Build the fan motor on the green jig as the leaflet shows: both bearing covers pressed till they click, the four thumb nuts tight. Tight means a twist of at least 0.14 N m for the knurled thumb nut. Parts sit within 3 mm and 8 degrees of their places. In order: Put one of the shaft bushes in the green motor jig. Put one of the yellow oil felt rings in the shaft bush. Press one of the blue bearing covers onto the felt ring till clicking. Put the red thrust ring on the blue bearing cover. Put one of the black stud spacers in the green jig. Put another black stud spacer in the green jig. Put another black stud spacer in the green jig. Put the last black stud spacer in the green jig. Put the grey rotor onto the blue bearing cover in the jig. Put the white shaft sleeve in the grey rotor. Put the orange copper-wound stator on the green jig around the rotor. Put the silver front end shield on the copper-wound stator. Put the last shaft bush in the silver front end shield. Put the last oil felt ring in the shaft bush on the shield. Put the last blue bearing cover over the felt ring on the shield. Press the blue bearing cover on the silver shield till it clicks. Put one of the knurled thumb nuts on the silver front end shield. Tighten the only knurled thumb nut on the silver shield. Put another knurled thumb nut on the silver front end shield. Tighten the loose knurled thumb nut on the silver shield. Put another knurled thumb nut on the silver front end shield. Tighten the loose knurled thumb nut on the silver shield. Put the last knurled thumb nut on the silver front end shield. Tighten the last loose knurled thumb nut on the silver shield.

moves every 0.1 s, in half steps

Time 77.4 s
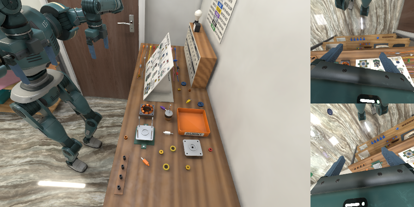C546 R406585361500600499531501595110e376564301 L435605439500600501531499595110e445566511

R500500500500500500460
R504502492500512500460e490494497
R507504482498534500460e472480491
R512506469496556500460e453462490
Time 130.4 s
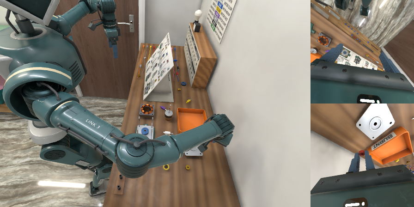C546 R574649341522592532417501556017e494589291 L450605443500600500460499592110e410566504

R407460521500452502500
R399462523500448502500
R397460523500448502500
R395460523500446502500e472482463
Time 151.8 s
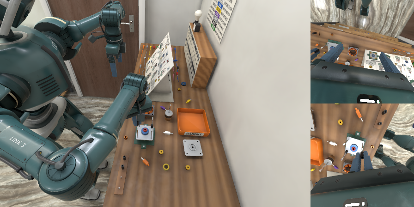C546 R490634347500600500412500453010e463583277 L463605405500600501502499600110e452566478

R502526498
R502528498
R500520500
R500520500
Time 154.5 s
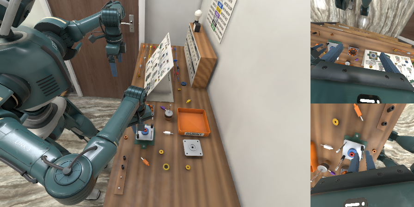C546 R490644346500600500412500453019e462588277 L463605405500600501502499600110e452566478

R495424490500500500506e497458490
R489452473
R482480453
R473512433
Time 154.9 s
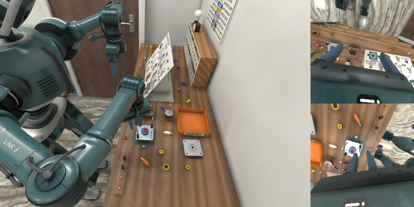C546 R488633342501600500412501453025e459582271 L463605405500600501502499600110e452566478

R468538424
R466552418
R468558420
R468562424
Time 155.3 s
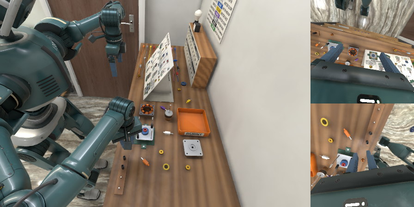C546 R482641326501600500412501453025e448587256 L463605405500600501503499600110e452566478

R472562431
R482558453
R489550477
R496530492
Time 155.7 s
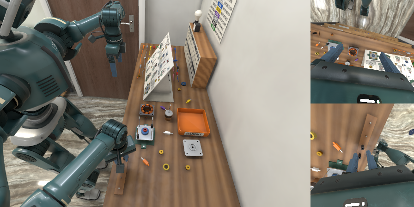C546 R477655313500600500412500453025e439591249 L463605405500600501502499600110e452566478

hold
hold
hold
R500514498
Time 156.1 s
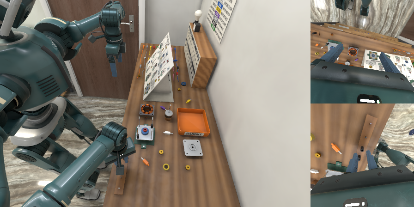C546 R477656313500600500411500453025e438592249 L463605405500600501502499600110e452566478

R502530496
R502536496
R500534500
R500530500
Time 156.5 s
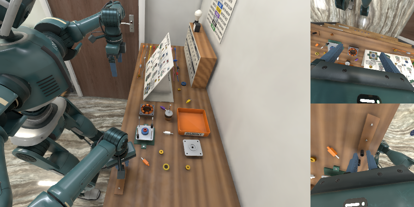C546 R477663312500600500411500453025e438595249 L463605405500600501502499600110e452566478

R500526500e504504506
R500516500
hold
hold
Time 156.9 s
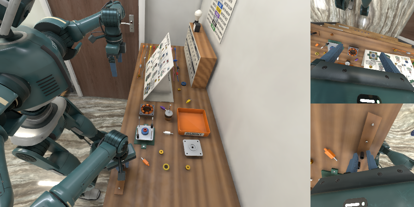C546 R477666313500600500411500453025e439595250 L463605405500600501502499600110e452566478

R500500500500500500475
hold
hold
hold
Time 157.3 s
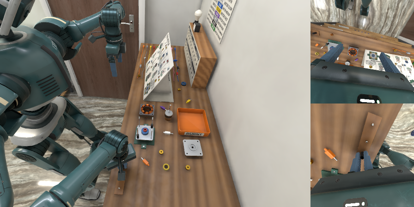C546 R477666313500600500411500454010e439595250 L463605405500600501502499600110e452566478

hold
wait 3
R500472500
R502444502
R511420511
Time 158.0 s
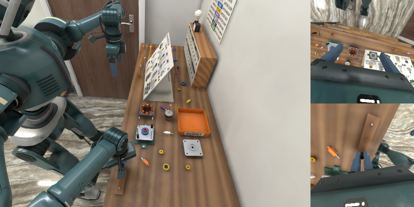C546 R477661313501600500412501453010e438593249 L463605405500600501502499600110e452566478

R521410525
R538414542
R549426556
R557436563e563472561
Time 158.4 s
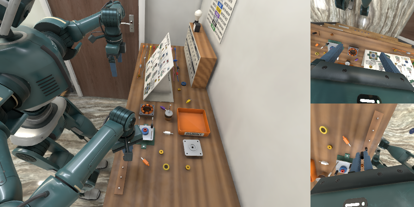C546 R484643321500600500412500453010e447588256 L463605405500600501502499600110e452566478

R560440567e562470567
R562442569e558470571
R560444569
R557452565
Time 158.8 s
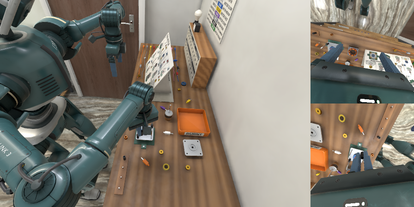C546 R497630335500600500412500453010e459581271 L463605405500600501502499600110e452566478

R551464557
R538492542
R523520527
R513542513
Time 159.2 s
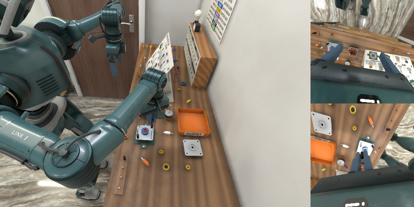C546 R505628345500600500412500453010e465580282 L463605405500600501502499600110e452565478

R506546506
R502530504
hold
R500500500
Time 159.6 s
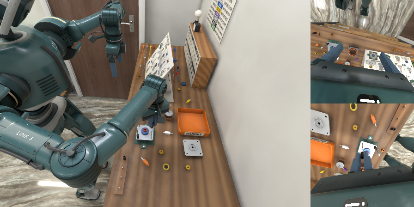C546 R506634346500600500412500453010e465583283 L463605405500600501503499600110e452565478

hold
hold
hold
R500514500
R500526500
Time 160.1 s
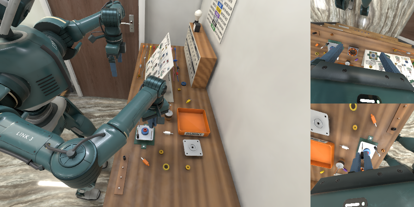C546 R506636346500600500412500453010e465583283 L463605405500600501502499600110e452566478

R500526500
R500520500
R500520500
R500524500
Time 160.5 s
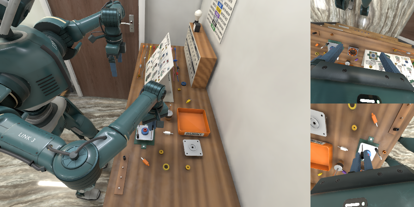C546 R506641346500600500412500453010e465586283 L463605405500600501502499600110e452566478

R500536500
R500548500
R500554500
R500552498
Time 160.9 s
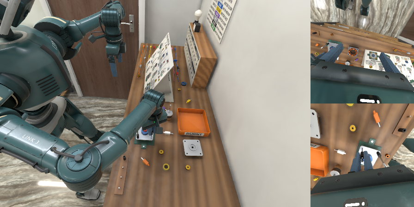C546 R506651346500600500412500453010e465590283 L463605405500600501502499600110e452566478

R500548498
R498544500
R498532500
R500520500
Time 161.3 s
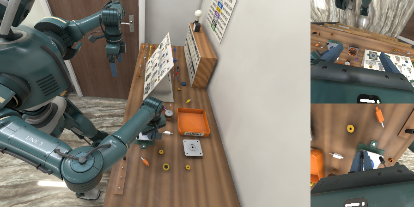C546 R506659346500600500412500453010e464595284 L463605405500600501502499600110e452566478

hold
hold
hold
R500502498500500500515
R500502498500500500509
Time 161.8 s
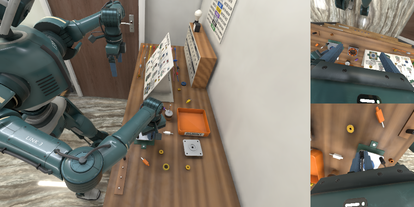C546 R506659346500600500412500453012e464595284 L463605405500600501502499600110e452566478

hold
R500500500
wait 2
R500472500
R500440500
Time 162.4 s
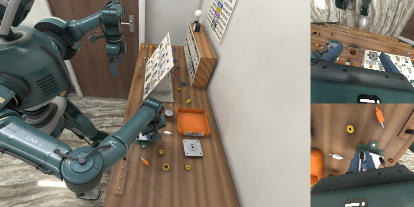C546 R506658346500600500412500453019e464594284 L463605405500600501502499600110e452566478

R500410502
R500398502
R498398498
R490410493500500500507
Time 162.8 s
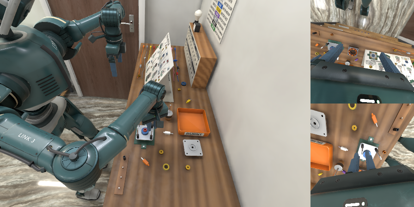C546 R506637346500600500412500453019e465585282 L463605405500600501502499600110e452566478

R471438479
R454468462
R437504449500500502500e467494438
R425532442e458508428
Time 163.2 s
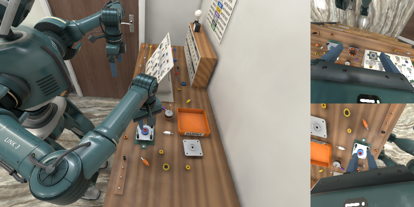C546 R499629340501600500412501453026e460581273 L463605405500600501502499600110e452566478

R423554442
R429566444
R437580451
R448584461
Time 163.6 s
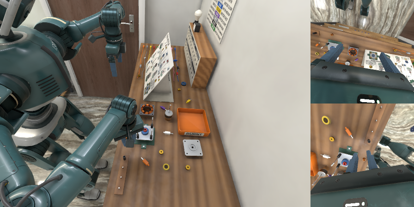C546 R482643327501600500412501453026e450587258 L463605405500600501503499600110e452566478

R467576476
R483560487
R496534496
R500512498
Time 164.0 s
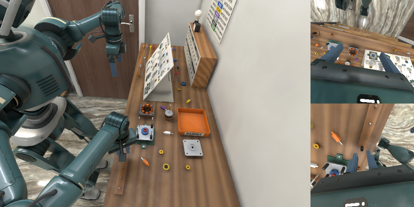C546 R477656323500600500411500453026e446593255 L463605405500600501502499600110e452566478

R500502500
hold
hold
hold
R502514498
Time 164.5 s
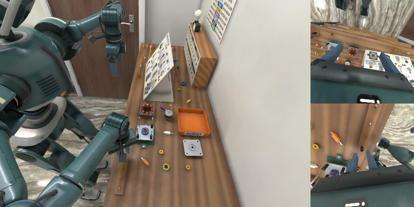C546 R477656323500600500411500453026e446593255 L463605405500600501502499600110e452566478

R502528498
R502536498
R500534500
R500530500
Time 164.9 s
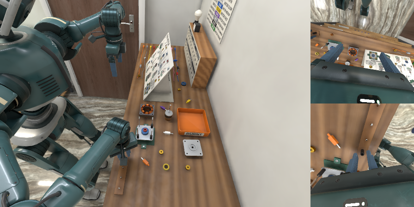C546 R477662323500600500411500454026e446596256 L463605405500600501502499600110e452566478

R500526500
R500516500
hold
hold
R500500500500500500474
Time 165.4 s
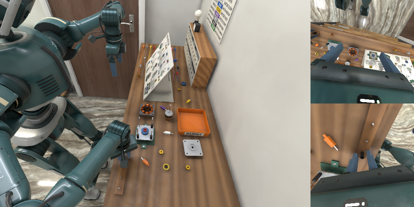C546 R477666323500600500411500454026e445597256 L463605405500600501503499600110e452566478

hold
hold
hold
hold
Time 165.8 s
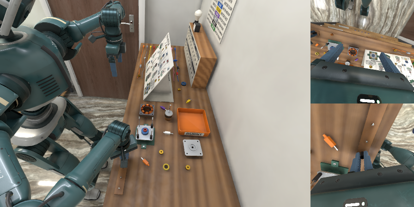C546 R477666323500600500411500454011e445597256 L463605405500600501502499600110e452566478

hold
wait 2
R500474500 L507492520500492500500
R502446502 L514486541500482500500
R505422512e512464505 L519478563500474500500
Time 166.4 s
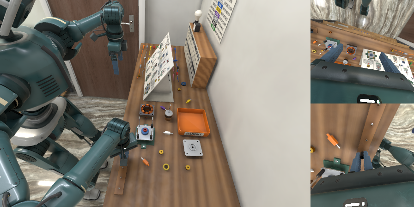C546 R477661323500600500411500453010e446595256 L464604409500600501496499600110e449566481

R507412524e523454515 L524474575500468500500
R514410541e536460532 L528470583500466500500
R519416557 L528470585500466500500
R521422565 L528470583500466500500
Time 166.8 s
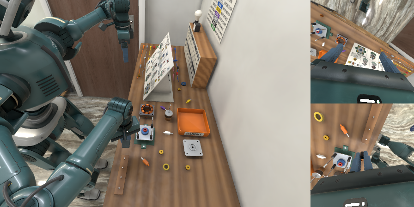C546 R480642331500600500412500453010e452587261 L469598426500600500472500596110e438568490

R521426567 L526472577500468498500
R521438563 L521478563500474498500
R521450561 L516484545500480500500
R524470569 L509492524
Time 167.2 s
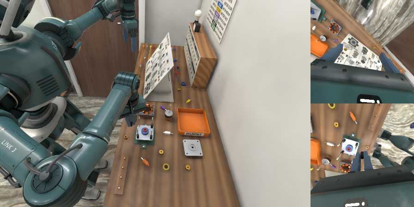C546 R484629345500600500412500453010e461581274 L474593440500600499454501589110e431569494

R526490577 L502498508502496500500
R524506573 L500500502
R521518563
R514530541
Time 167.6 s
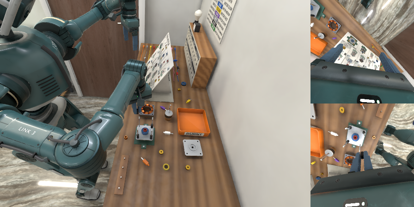C546 R489629360500600500412499453010e467581289 L474593441500600500452500588110e431569494

R507538524
R503526510
R500510502
hold
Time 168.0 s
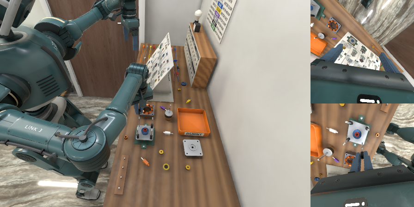C546 R490634363500600500412500453010e468583291 L474593441500600500452500588110e431569494

hold
R502512498
R504524496
R502526496
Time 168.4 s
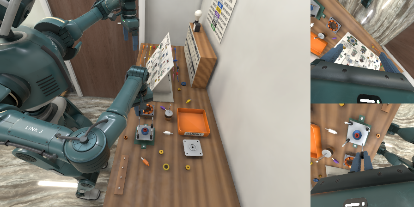C546 R491636363500600500412500453010e468584291 L474593441500600500452500588110e431569494

R500520498
R500520500
R500524500
R500536500
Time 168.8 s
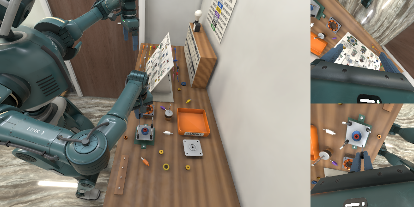C546 R491642362500600500412500453010e468587291 L474593441500600500452500588110e431569494

R498548500
R500554498
R500554498
R500550498
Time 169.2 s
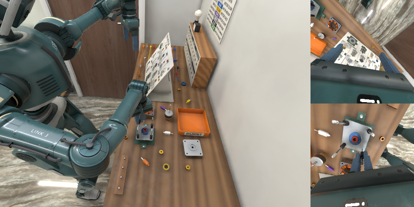C546 R491653362500600500411500453010e467592291 L474593441500600500452500588110e431569494

R500546498
R500532498
R498518498
R500508498
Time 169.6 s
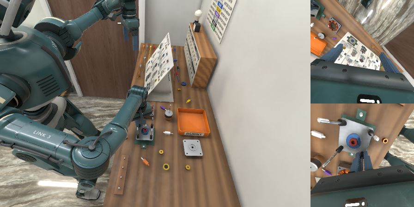C546 R491659362500600500411500454010e467596292 L474593441500600500452500588110e431569494

hold
R500502498
hold
R500502498500500500514
R500502498500500500509
hold
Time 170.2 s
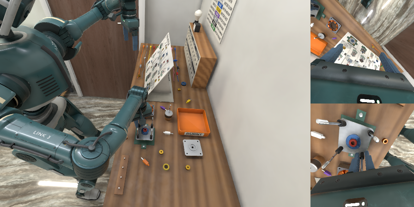C546 R491660362500600500411500454019e467596291 L474593441500600500452500588110e431569494

hold
hold
hold
R500474500
R500446500e506462500 L504502496500498500460
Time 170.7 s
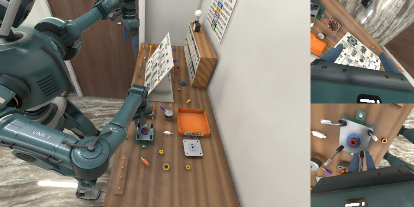C546 R491658362500600500411500453019e467595291 L474593441500600500452500588110e431569494

R500418500e506448496 L517510481500482500460
R500402500e504450496 L536520462500460500460
R502394498 L555530443500440500460e550488467
R500396494 L566536430498428500460e562486455
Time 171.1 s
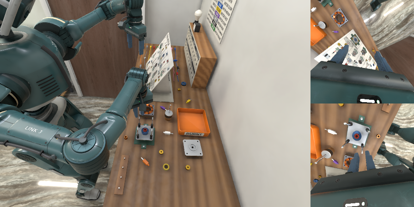C546 R491635362500600500411500453019e468584290 L483598432500600500426500567074e438568489

R495400480 L570538426498422500460e565488447
R488406463 L570540426500420500460
R483418443 L568538428500420500467
R478432427 L565536433498420498500
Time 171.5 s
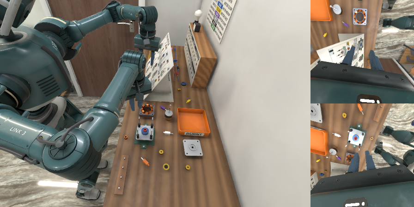C546 R488616352500600501412501453019e465575284 L498606417499600500401499515038e452566477

R476440417 L563538435498424498500
R475444413e454460426 L563540435500428500500
R475446411e448458429 L565546433500432500500
R475444411e442458433 L566550430500436498500
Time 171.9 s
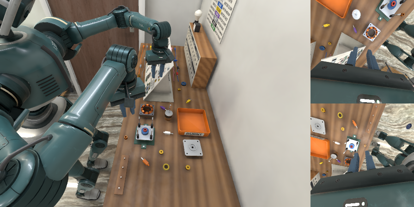C546 R482604334500600501412501453019e456567268 L511615403499600500407499463028e463567462

R475444413e439464437 L565558433498434498500
R475444413e439472443 L563566437498432498500
R475446413e435474447 L557576443500438500500
R475444413498500500500e431472451 L551578447500450500500
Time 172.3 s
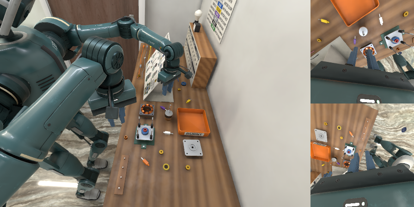C546 R478593318500600501412501453019e442561255 L523627391499600500430500429028e471573445

R473444413e430472458 L540568458500462498500
R474446415e430476464 L527552473500472498500
R476458421e436484469 L513528487498484498500
R480476429e447498473 L506510496
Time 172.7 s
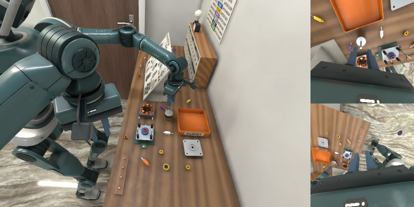C546 R472582298500600500412501453019e427556247 L529639385500600500447500415028e473579435

R485510447e459512476
R490540464
R497552482
R500550494
